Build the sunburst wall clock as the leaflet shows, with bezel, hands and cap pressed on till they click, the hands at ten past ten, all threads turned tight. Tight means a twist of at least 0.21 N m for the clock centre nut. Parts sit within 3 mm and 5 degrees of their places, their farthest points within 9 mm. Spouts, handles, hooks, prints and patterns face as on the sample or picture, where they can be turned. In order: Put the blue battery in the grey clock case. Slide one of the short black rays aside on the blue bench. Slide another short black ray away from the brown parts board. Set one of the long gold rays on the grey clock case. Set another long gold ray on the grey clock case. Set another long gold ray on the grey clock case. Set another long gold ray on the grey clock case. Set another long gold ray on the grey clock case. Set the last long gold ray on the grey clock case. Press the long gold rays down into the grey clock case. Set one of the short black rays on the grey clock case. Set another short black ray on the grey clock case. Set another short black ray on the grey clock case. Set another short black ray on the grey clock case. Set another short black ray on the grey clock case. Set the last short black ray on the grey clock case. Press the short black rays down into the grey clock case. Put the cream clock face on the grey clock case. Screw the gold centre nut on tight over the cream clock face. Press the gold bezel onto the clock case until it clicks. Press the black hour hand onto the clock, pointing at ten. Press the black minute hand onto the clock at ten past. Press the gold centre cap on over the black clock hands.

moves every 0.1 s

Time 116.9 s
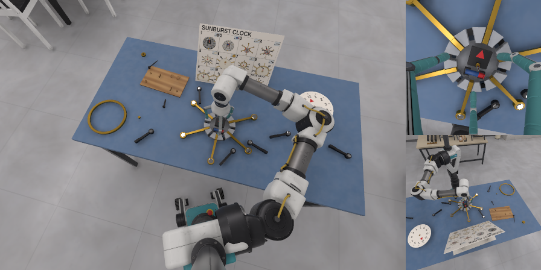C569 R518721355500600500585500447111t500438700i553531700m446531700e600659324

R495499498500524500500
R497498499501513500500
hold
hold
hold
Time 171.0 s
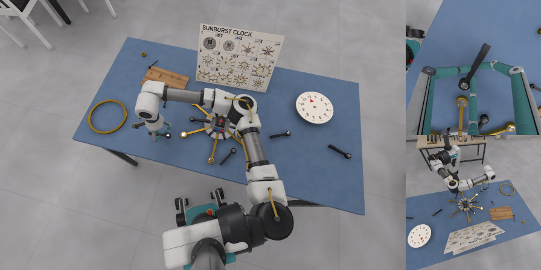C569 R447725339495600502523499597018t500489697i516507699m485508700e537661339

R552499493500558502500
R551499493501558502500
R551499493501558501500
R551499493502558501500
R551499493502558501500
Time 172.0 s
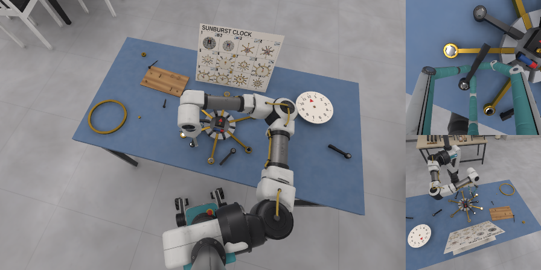C569 R490725336503599512595501468018t500489697i516507699m485508700e574663336

R541501495502548498500
R531506496501537498500
R521509497501525498500
R510508498500514499500
hold
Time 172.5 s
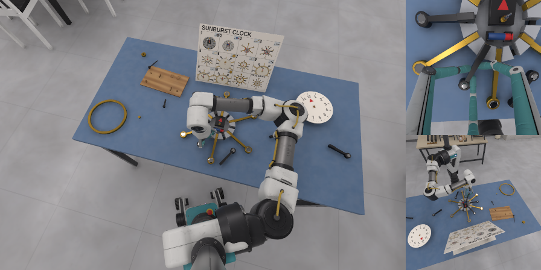C569 R501728335510599510572500431018t500489697i516507699m485508700e582663333

hold
hold
R499502499500502500500
R500504500499505500500
R500506500
R500506500
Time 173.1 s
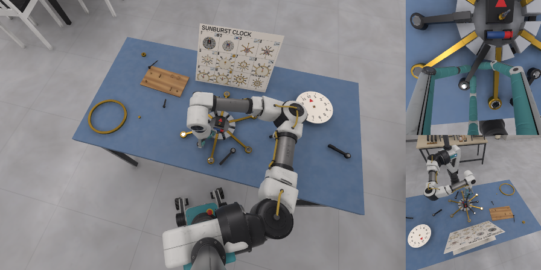C569 R501729335510599509569499428018t500489697i516507699m485508700e582664333

R499505499
R499503499
hold
R499500499
hold
hold
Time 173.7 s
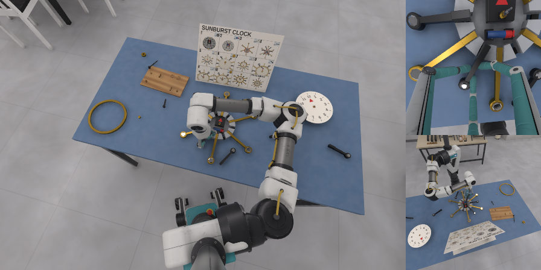C569 R501731335510599508569499427018t500489697i516507699m485508700e582665333

hold
Rt500506498i499501500m500501500
R499500499t500502499i500501500m500501500
Rt500499500i501500500
Rt500498501m498499500
R499498499t500497501i502499500
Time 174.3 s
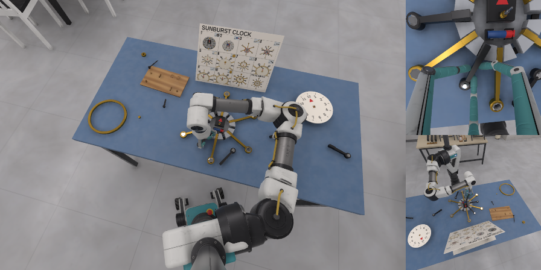C569 R501731335510599508569499427021t500487698i517509699m484510700e582665333

R499497499t500497500i503500500m497500500
R499492499t500493500i506503500m494502500
R500486498t500491501i506504500m495503500
R504480496t500492502i503503501
R509478492499500501500i500501500e515482496
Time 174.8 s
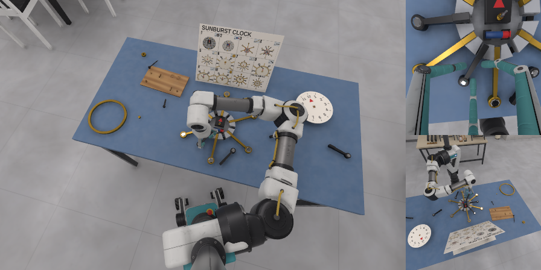C569 R502727335510599508569499427037t500477699i523512700m478512700e582663333

R521483484498499502500t500498501e529480489
R533490475497499503500t500499500i499500500e544485481
R546496465496498504500t500499500
R555499459495497505500
R555499459495497505500
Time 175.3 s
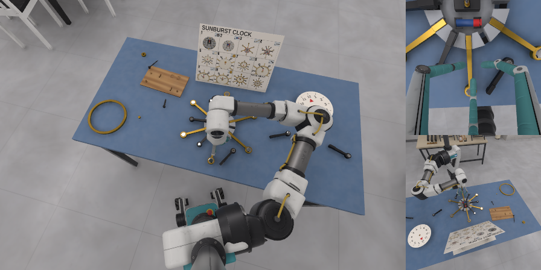C569 R518723323504600504571500429037t500475699i522512700m478512700e600658325

R549499463496497505500
R536499472497498503500
R524499480497499502500
R512499489
hold
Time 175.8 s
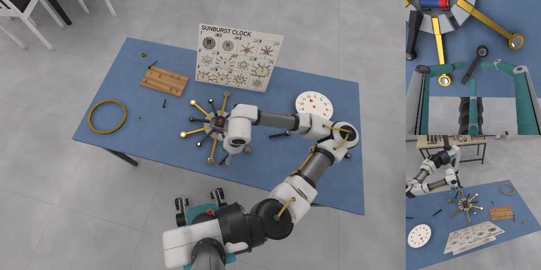C569 R530723313499600500572501431037t500475699i522512700m478512700e617659310

hold
hold
R499505499
R500512499
R500519499
R500521499
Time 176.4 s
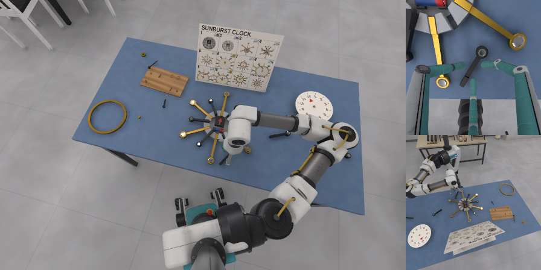C569 R530726313500600500572500431037t500475699i522512700m478512700e618660309

R499518499
R499514499
R499508499
hold
hold
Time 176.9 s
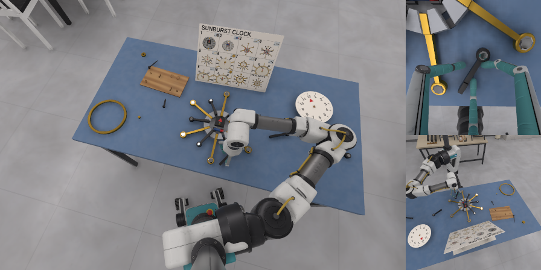C569 R530733313500600500572500431037t500475699i522512700m478512700e618662309

hold
Rt500504501i494497500m506496500
Rt500511497
Rt500511497i494497500
Rt500511497m502499500
Rt500508499
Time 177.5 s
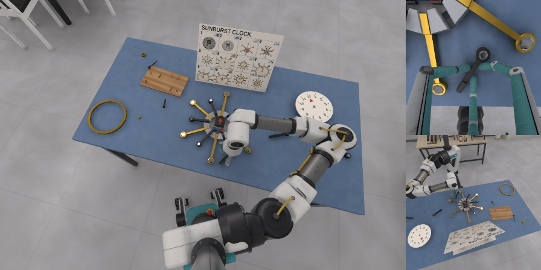C569 R530733313500600500572500431021t500486697i516509700m484509700e618662309

Rt500508499
Rt500509497m501499499
Ri500497499m502497499
Rt500506498i500495498m502495498
Ri500492498m503493498
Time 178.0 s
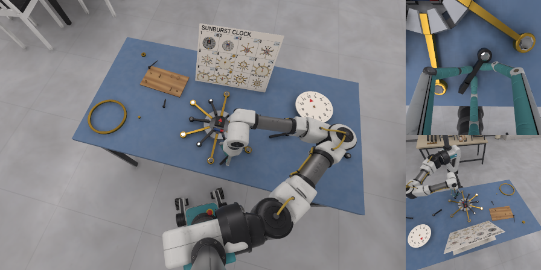C569 R530732313500600500572500431018t500492696i516511700m484511700e618662309

Ri499491498m503491498
Ri498491499m502489498
hold
hold
R499493499
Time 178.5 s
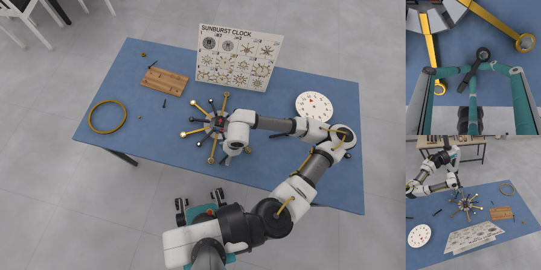C569 R530733313500600500572500431018t500489697i515508699m484508699e618662309

R500486500
R500475505e502487498
R502468512
R504471527499500501500
R507479542498500502500
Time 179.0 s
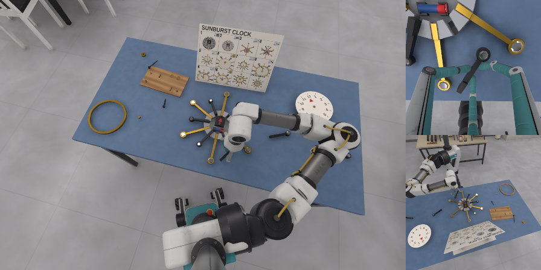C569 R531724317499600500572500431018t500489697i515508699m484508699e619658309

R510489558497500502500
R512494569497500503500
R513498576497500503500
R513499578497500503500
R513499578497500503500e488500513
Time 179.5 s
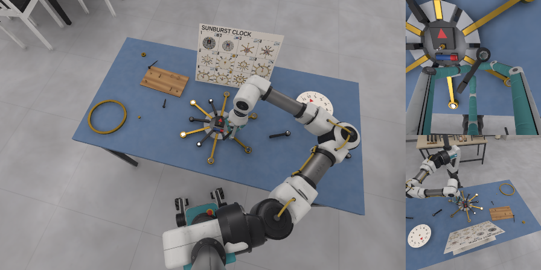C569 R535721344495600494572499431018t500489697i515508699m484507699e618659310

R513500577498500503500
R512506571498501503500
R511512562499501503500
R508517546
R505515531500500501500
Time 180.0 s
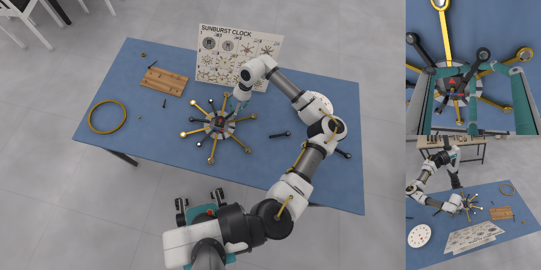C569 R540724372490599490572500430018t500489697i515508699m484507699e610660317

R502509515
R500504506
R499501500501500500500
hold
R499498498501500500500
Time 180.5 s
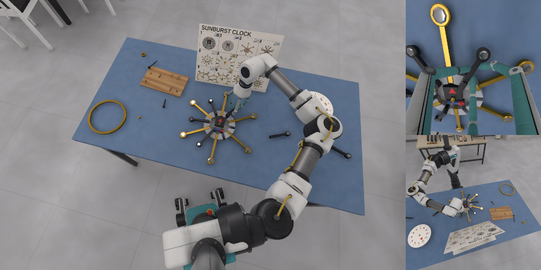C569 R541727377490599490572500430018t500489697i515508699m484507699e608661318

R499498499
hold
hold
R499498499
hold
R499498499
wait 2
R499501499500498500500
R499504498500497499500
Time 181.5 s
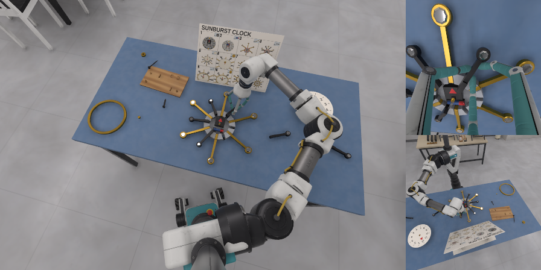C569 R541727377490599490572500431018t500489697i515508699m484507699e608661318

R500506498500497499500
R500507498
R500505499500499500500
R499503499
R499501499
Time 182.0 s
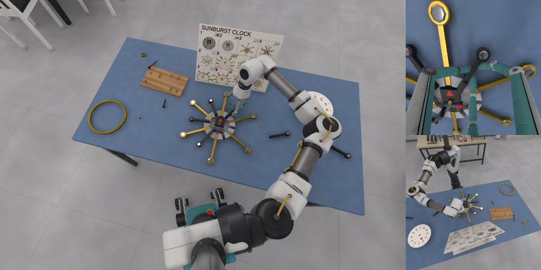C569 R541730377491599490574500433018t500489697i515508699m484508699e608662318

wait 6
R499499498
hold
hold
R499500498t500506498i500501500m500501500
Rt500502499
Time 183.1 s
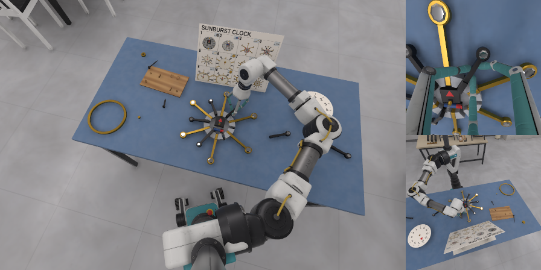C569 R541730376491599490574500433018t500489697i516508700m485508699e608662318

Rt500499500m499500500
Rt500498501i501499500m498499500
R500498499t500497501i502499500
R499496499t500497500i503500500m497500500
R499490499t500493500i505502500m494503500
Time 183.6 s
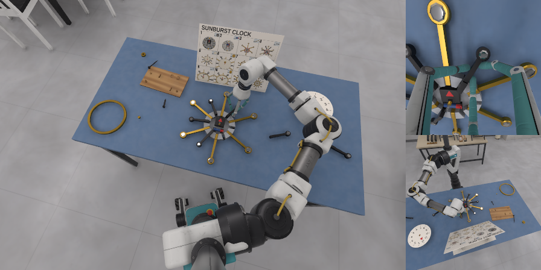C569 R541730376491599489574500433024t500485698i518509700m482509699e608662318

R500484498t500491501i505503500m494504500
R505479496501502500500t500492501i503503500m497503500
R512478491501504499500
R527484483501508499500t500498501
R541491474502512498500
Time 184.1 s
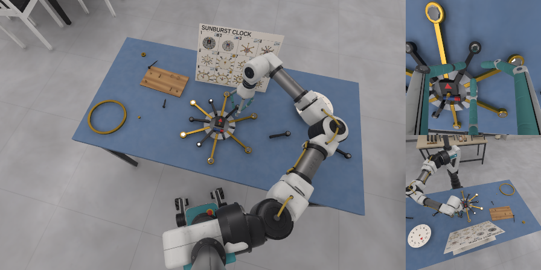C569 R547723373491599491570500429037t500475699i522512700m478513699e611660315

R555496466502517497500
R565498460503520497500
R569498456502521496500
R571499455502521496500
R570498455502521496500
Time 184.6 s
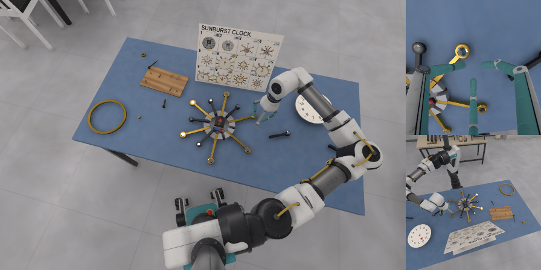C569 R574723358494600497548500412038t500475700i522512700m478513699e630658292

R570499457502521496500
R565498459501520496500
R557498464501518496500
R543498473500514496500
R529499481500509497500
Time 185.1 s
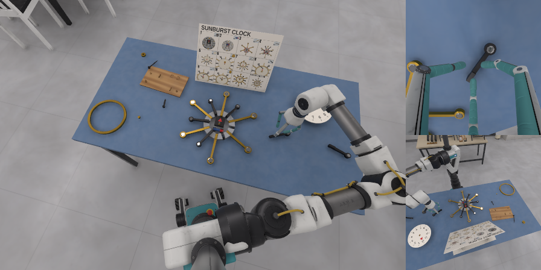C569 R598723344499600501523501403038t500475700i522512700m478513699e641653266

R515499490
R506499495500502499500
hold
hold
hold
R499505499
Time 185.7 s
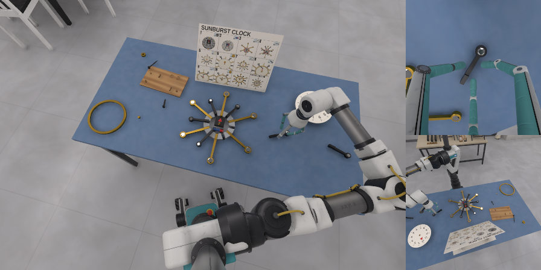C569 R601723342500600500520500402038t500475700i522512700m478513699e642653263

R499512500
R499519499
R499520500
R499518499
R499513499
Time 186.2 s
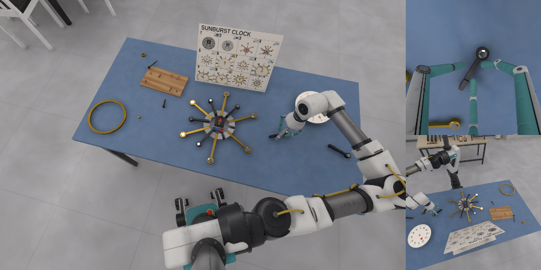C569 R601730342500600500520500402038t500475700i522512700m478513699e642653263

R499508499
hold
hold
hold
hold
Rt500508499i493496499m506497500
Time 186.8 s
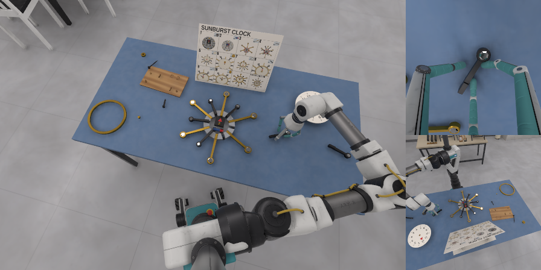C569 R601733342500600500520500402037t500475700i522512700m478513699e642653263

Rt500512497i493496500
Rt500511497m506497500
Rt500510497i498499500
Rt500508498
Rt500508498
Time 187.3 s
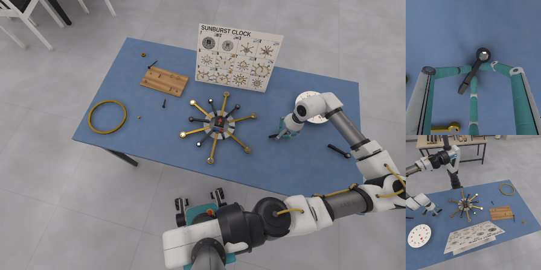C569 R601733342500600500520500402019t500490696i516510700m484511700e642653263

Rt500508498m501497500
Rt500508498i499497499m501495500
Ri499495499m501493500
Ri499493498m502490499
Ri499491498m502489498
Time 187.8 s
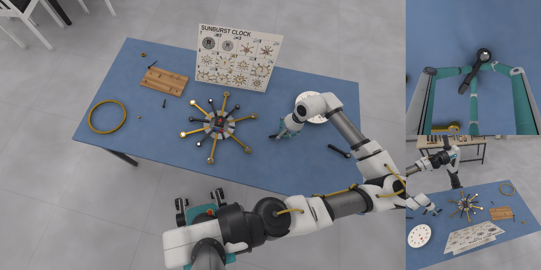C569 R601732342500600500520500402018t500491697i515510699m484510700e642653263

hold
hold
R500492499
R498486499500501500500
R493478500500502501500
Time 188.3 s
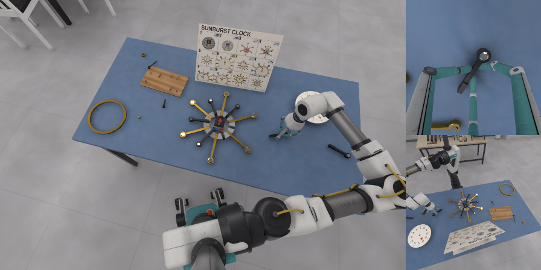C569 R601730342500600500520500402018t500490697i516509699m484508700e642653263

R484475501500504501500
R469479503499507502500
R454487505499511503500
R438494507499514505500
R428498509500517505500
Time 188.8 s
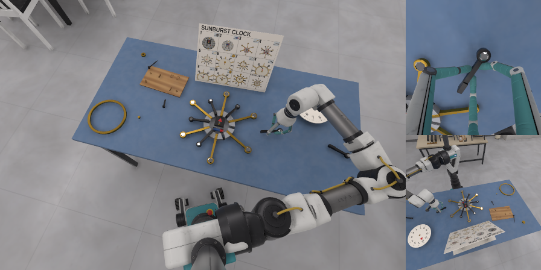C569 R588724344497600499509500400018t500490697i516509699m484508700e640654271

R422498509501519506500e485507544
R422499509501519506500e482506544
R427499508501518506500e481505541
R436502506500516505500e482504537
R452506505500512504500
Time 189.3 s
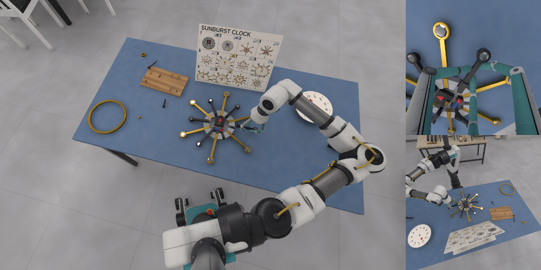C569 R554725348489599502481500402018t500490697i516509699m484508700e632657290

R467509503501508503500
R482506501501504502500
hold
hold
hold
hold
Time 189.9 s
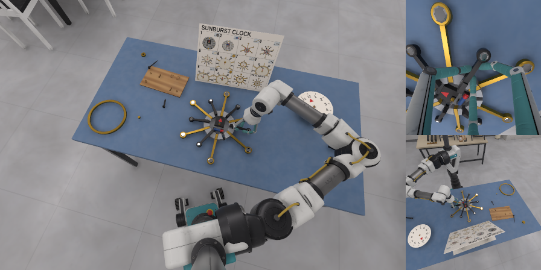C569 R548727349487599503476500403018t500490697i516509699m484508700e630658294

R501501500498498502500
R502504501497496503500
R502507501
R501507500498498501500
R500505499
